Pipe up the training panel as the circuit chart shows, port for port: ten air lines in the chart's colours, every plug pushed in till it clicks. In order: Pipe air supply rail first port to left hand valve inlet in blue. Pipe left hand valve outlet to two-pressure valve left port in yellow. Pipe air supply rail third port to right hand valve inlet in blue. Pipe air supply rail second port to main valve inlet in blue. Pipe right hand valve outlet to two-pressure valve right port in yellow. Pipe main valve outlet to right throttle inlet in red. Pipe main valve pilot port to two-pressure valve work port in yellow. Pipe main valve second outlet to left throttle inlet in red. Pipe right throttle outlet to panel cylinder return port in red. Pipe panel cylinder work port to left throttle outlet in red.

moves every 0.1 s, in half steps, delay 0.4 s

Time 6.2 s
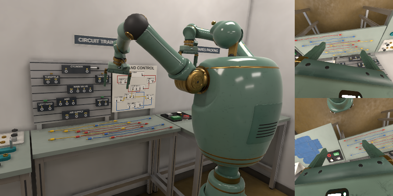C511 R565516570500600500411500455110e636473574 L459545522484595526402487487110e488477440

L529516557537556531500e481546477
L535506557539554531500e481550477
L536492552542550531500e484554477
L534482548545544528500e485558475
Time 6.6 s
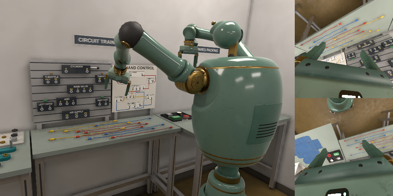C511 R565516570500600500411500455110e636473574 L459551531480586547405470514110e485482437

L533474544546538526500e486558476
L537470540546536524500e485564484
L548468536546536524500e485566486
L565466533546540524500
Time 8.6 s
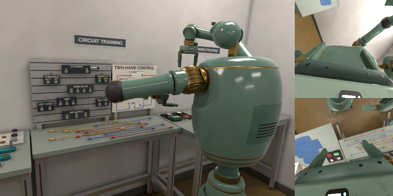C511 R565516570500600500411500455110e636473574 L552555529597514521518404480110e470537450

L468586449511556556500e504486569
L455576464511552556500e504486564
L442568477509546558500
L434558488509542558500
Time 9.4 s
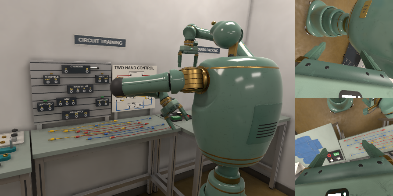C511 R565516570500600500411500455110e636473574 L548590506548577458547437438110e470537477

L437508524513520545500e511478538
L442500525511518541500e513474536
L449496526511514538500e511474532
L456494524511512532500e511480526
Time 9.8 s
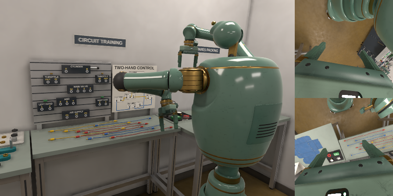C511 R565516570500600500411500455110e636473574 L531598508503592460551464422110e473530489

L463492523511510529500e509484522
L468490520509508525500e509486519
L474490517509506519500e508484515
L479492514508506515500e506490511
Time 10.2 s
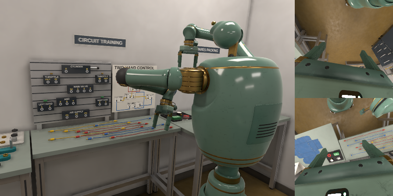C511 R565516570500600500411500455110e636473574 L520598513476592467549483415110e474526494

L486492509505504513500
L492494506
hold
L500500500501500501500
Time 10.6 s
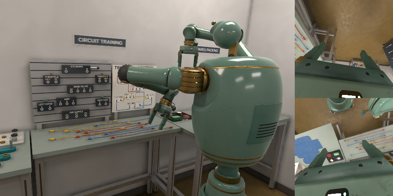C511 R565516570500600500411500455110e636473574 L514596517460588475546496411110e476523498

hold
hold
hold
hold
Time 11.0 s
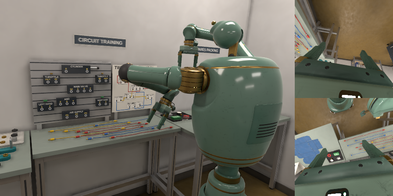C511 R565516570500600500411500455110e636473574 L512595518456587477545500411110e477522499

B502503500
B505506501
B507509501
L497500500 B509512501
B512514501
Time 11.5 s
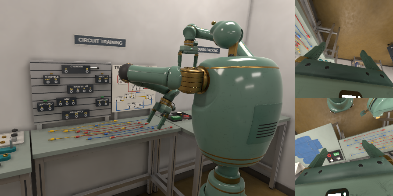C511 R565516570500600500411500455110e636473574 L512595518455587478545500411110e477522499

B514517502
B516520502
B518522502
B520524502
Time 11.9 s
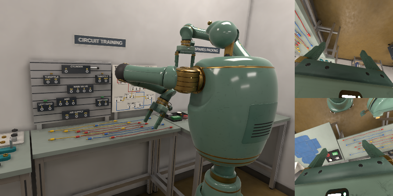C511 R559516571500600500411500454110e631473575 L507595519455587478545500411110e472522500

B521527503
B522529503
B525531503
B526532503
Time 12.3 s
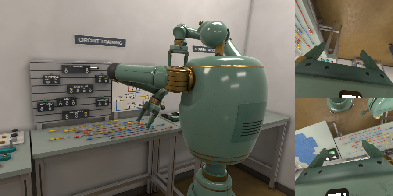C511 R548516573500600500411500454110e621473577 L496595521455587477546500411110e462522501

B527533503
B527534503
B528535503
B529536504
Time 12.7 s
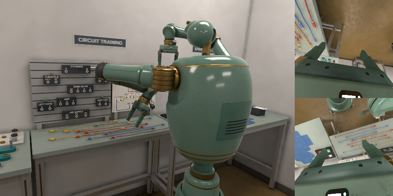C511 R531516576500600500412500453110e605473581 L480595523456587477547500412110e447522503

B530537504
B530538504
B529537503
B529536503
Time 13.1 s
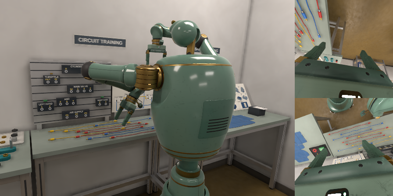C511 R513516579500600500412500452110e586473584 L461595526456587477548500412110e429522506

B529536503
B528536504
B527534504
B527533503
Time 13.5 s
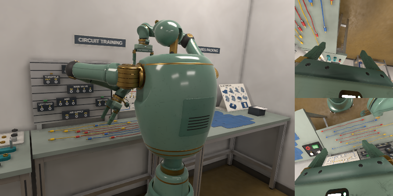C511 R492516582500600500413500451110e565473588 L441595528456587476548500413110e409522508

B525531503
B524530503
B522528503
B520526502
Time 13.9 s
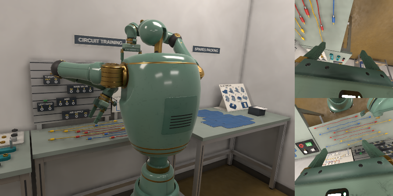C511 R472516585500600500413500450110e546473592 L422595530457587476549500413110e390522509

B519524502
B517521502
B515518502
B513516501
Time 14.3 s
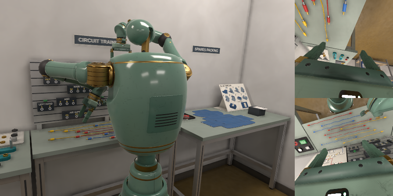C511 R456516587500600500414500450110e529473595 L406595532457587475550500413110e374522511

B511513501
B508510501
B506507501
B503504501
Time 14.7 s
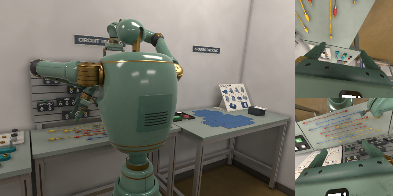C511 R445516588500600500414500449110e517473596 L395595533457587475551500414110e363522512

hold
hold
hold
hold
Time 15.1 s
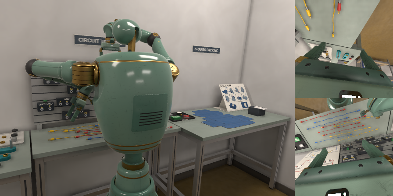C511 R439516589500600500414500449110e510473598 L390595534457587475551500414110e356522513

R503508503501504499460 L500502500500500500460
R506520508504510498460 L501504499500500500460
R512540517507518498460 L501508499500500500460
R516558523510526498460 L501514501500500500460
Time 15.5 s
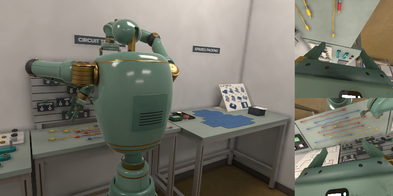C511 R439516589500600500414500449110e510473597 L390595534457587475551500414110e356522512

R520572529513532498460 L501518501500500500460
R521578533513534498460 L500518500
R523580534513536498500 L501518499
R524582533514536497460 L503518500
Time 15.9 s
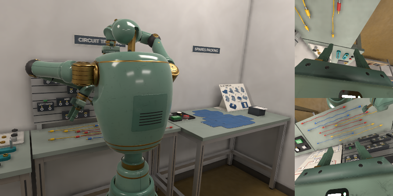C511 R441522591501600503410503457070e511474599 L390596534457587475551500414052e356522513

R524584533513536495488 L501518501
R524586533513536495500 L500520500
R525588534514536497500 L500520500
R525590534515534498500 L503520500
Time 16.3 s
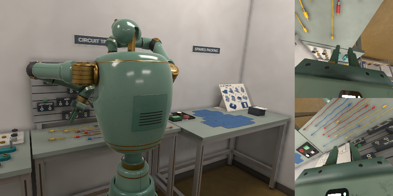C511 R445539598505599512402507482030e514481605 L390600534457587475551500414026e357525513

R527592536514534497500 L503518500
R527594536514536497500 L501518501
R528594534514536497500 L500520500
R527590533514536497500 L501520499
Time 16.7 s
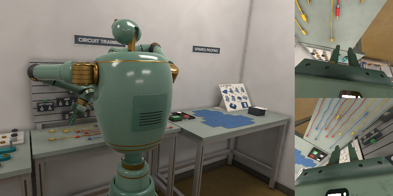C511 R450557605512597519401511509026e513488609 L390605534457587475551500414026e357528514

R525586532514534497500 L503516500
R525586532514534499500 L503516500
R527586530514536499500 L500516500
R527582530514536497500 L500516500
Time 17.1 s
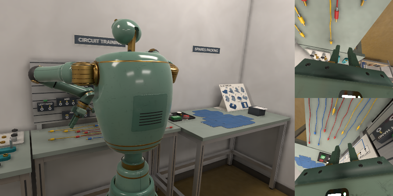C511 R457580614522594524409511539026e511501614 L391610534457587475551500414026e358531515

R525578529514534497500e487564505 L500514500
R525576529514534497500 L500514497
R527576527514534497500 L501514499500502500500
R524572525513532498500 L501514499
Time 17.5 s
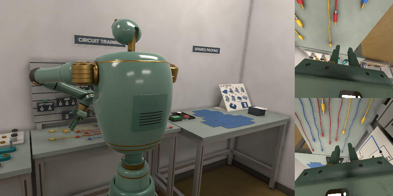C511 R461596619529592526420508560026e509510615 L391613534457587475551500414026e358533516

R519560520511528500500 L500510500
R515544516508522500500 L500508500
R507524510506512500500
R503508503
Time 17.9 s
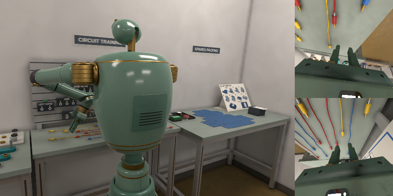C511 R467612625539588526438504578026e506523616 L391616534457587475550500414026e359535516

hold
hold
R500500500
hold
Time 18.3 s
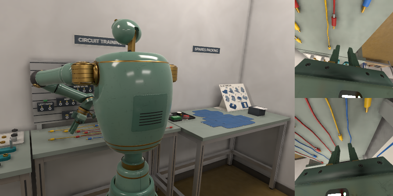C511 R469621628543587525450500586026e505531615 L391617534457586475550500414026e359536516

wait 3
R501512496
R500526492
R500538489
R500542489
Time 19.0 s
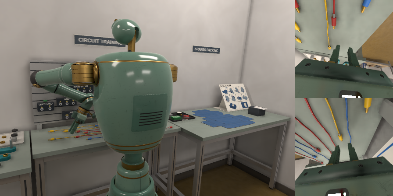C511 R469621628543587525449500586026e505531615 L391617534457587475550500414026e359536516

R501538493
R500528497
hold
hold
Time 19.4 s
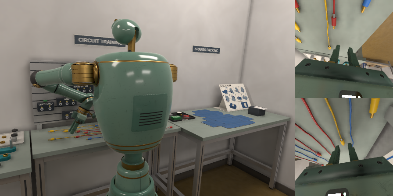C511 R469627627543587525449500586026e504534614 L391617534457587475550500414026e359536516

R500502500
R500502500500500500474
hold
hold
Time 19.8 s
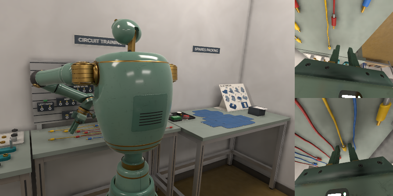C511 R469632626543587525449500586026e502539613 L391617534457587475550500414026e359536516

L500500500
hold
hold
R504492504
R512484508
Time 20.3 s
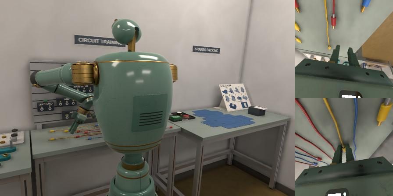C511 R469632626544586525449501586012e502539612 L391617534457587475550500414026e359536516

R529478519
R545478525
R554492530
R551510531
R533518520
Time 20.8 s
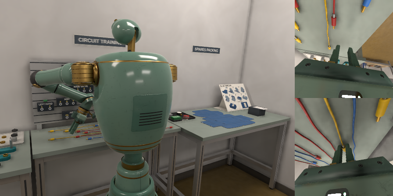C511 R470630627543587525449500586012e503538613 L391618534457587475550500414026e359536516

R517518511501500499514
R507510501
R503504500
hold
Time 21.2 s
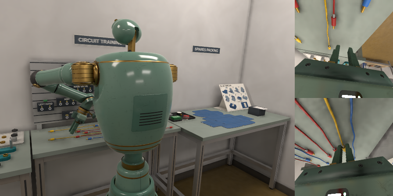C511 R481630634543587525449500586012e513535617 L391617534457587475550500414026e359536516

hold
hold
R501486499 L501500501
R503474500 L503500508
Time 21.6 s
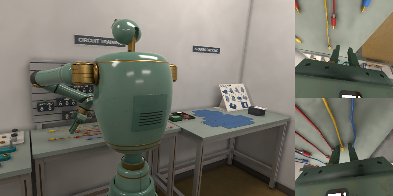C511 R482631634544586525449500586026e513536617 L391617534457587475550500414026e359536516

R512460511 L513500531
R522454520 L522500559
R532466527 L530500582501502501500
R538486532 L535500595503504500500
R538500535 L538500600503504500500e552510562
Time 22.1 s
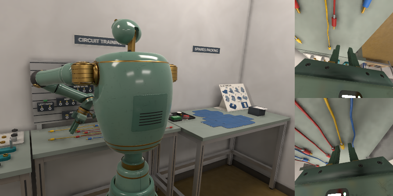C511 R482629634544586526449500586026e514534617 L391618535457587475550500414026e360536517

R538506535 L538500600503504500500e556510560
R542506537 L536502599504504501500e560508559
R547504541 L537502602504504501500e566508555
R553500546500498500500 L537502602506506503500
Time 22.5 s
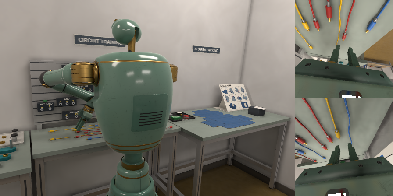C511 R488622640543586526449500586026e520529619 L397618551456586476549501413026e367537528

R556496549 L537502602506508503500
R557492547 L535502601507510504500e581496548
R551492542 L531500596509512502500e578496542
R539494531500498500500 L524500580509512502500
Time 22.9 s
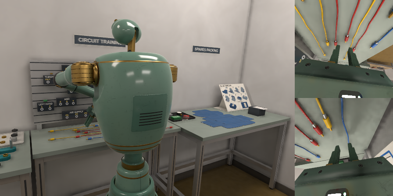C511 R498624649543586526449500586026e528529620 L405618575455587478547502412026e384540544

R526494522 L516500559509508502500
R515494511 L508500532506506503500
L502500513
R500498500 L500500503
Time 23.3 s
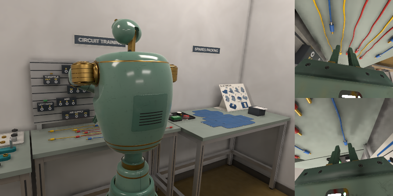C511 R508623658543587526448500586026e534528620 L412619593452586484542506409026e397539551

hold
hold
hold
hold
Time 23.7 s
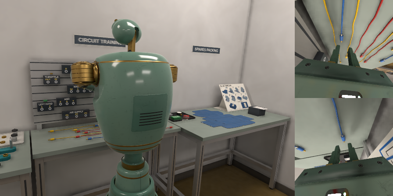C511 R512622661543587526448500585026e537528620 L414619601450586489538509408026e404540554

hold
R500498497 L499498499
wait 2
L501498499
hold
L500500500500500500503
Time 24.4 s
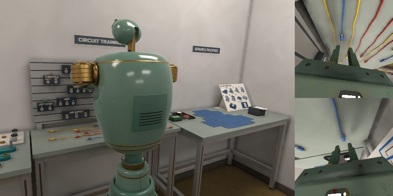C511 R511622661543586526448500585026e537528620 L414619601450586489537510408026e404540554

R500504500 L499506501
R500512500500502500500 L499516504
R497522500 L496530510
R497530500501502501500 L493540513500502500500
R499532499501502501500 L493538513
R499528499 L496532510
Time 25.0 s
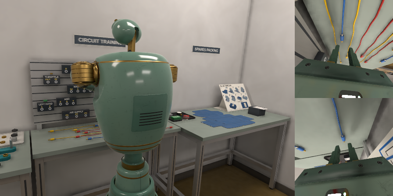C511 R512623661543586526448500585026e536529620 L414620601450586489538510408029e405542554

R499520499 L497524506
R499516499500500500500 L500518503
R500508500
L500506500
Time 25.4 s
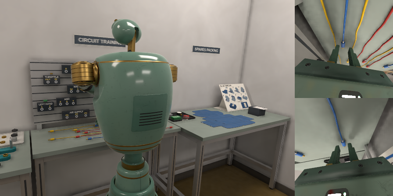C511 R511629661543586525449500586026e534534620 L413627604450586489537509408029e410548553

L500506500501500499500
R501500501500500500474 L500506500501500499471
hold
hold
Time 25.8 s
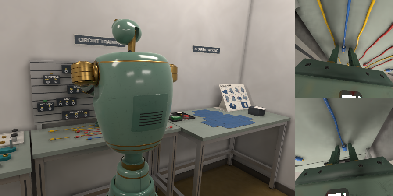C511 R511632660543586526450500586026e533535619 L412630605450586489537510408029e412549553

hold
hold
hold
hold
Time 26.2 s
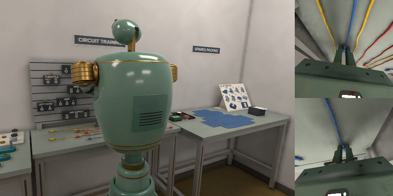C511 R511632661543587525450500586012e533535619 L412630604451586489537509408012e412549553

hold
R499502501
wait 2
R501492499 L501494499
R503476494 L504480496
R504452487 L508456491
R505430480 L513436482
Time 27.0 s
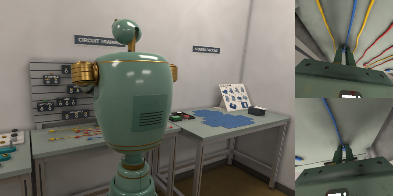C511 R511632661543586525450500586012e533535619 L412630604450586489537509408012e412549553

R509418473 L519424477
R510416466 L524422474
R511424459 L530426471
R511434456e541466491 L533434468e486458501
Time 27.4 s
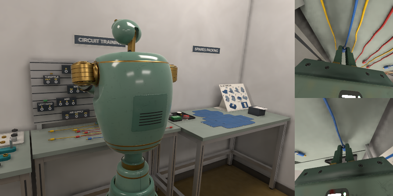C511 R511625659543587526449499586012e536531620 L414624603450586490537510407012e408546554

R510454463e534488493 L526454472
R507472474499502499500e521494495 L518472481
R504488487e507498498 L510488490
hold
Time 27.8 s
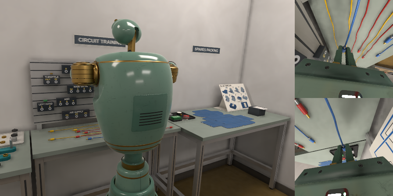C511 R513609652543587526449499586012e544518619 L419609598451586490536510407012e402533554

L501500499
hold
hold
hold
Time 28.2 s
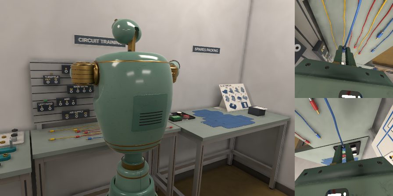C511 R515603647543586525450500586012e550516618 L422604595451586489537510408012e401529554

R500498497
L503500500
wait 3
B500504500
B500516500
